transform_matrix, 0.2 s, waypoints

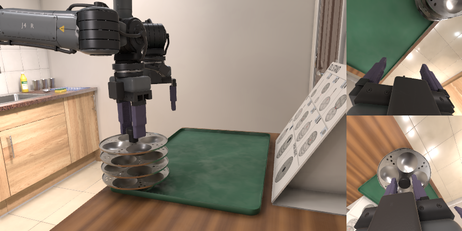R 252 -168 140, 0 0 -100, -89 46 0, 41. L 219 48 151, 0 1 -100, -89 -46 0, 94. Base. Camera 549 -706 308, -33 92 -22, 94 33 -4
right matrix: -0.455 -0.890 -0.005 0.252 -0.890 0.455 -0.002 -0.168 0.004 0.004 -1.000 0.140; gripper: 0.041
left matrix: 0.458 -0.889 -0.002 0.219 -0.889 -0.458 0.005 0.048 -0.005 -0.001 -1.000 0.151; gripper: 0.094
base: 0.000 0.000 0.000

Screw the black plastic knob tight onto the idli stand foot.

right matrix: -0.378 -0.926 -0.007 0.252 -0.926 0.378 0.002 -0.168 0.001 0.007 -1.000 0.140
left matrix: 0.455 -0.891 0.000 0.220 -0.891 -0.455 0.002 0.047 -0.002 -0.001 -1.000 0.150
